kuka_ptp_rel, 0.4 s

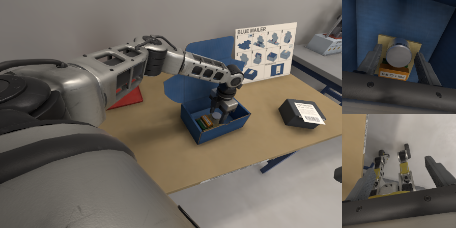R joints 102 44 -78 125 109 -102 84, 321 -139 312, -1 0 -100, -1 -100 0, 91. L joints 79 27 -101 65 87 -71 16, 539 178 44, 0 0 -100, -41 -91 0, 60. Torso joints 472. Base. Head 43 49. Camera 97 53 523, 48 45 -75, 68 -73 0

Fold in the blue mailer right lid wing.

R: PTP_REL {A1 0.02, A2 0.03, A3 0.02, A4 0.08, A5 0.02, A6 0.01, A7 0.05}
L: PTP_REL {A1 3.17, A2 1.80, A3 1.44, A4 3.68, A5 0.71, A6 -3.67, A7 1.31}
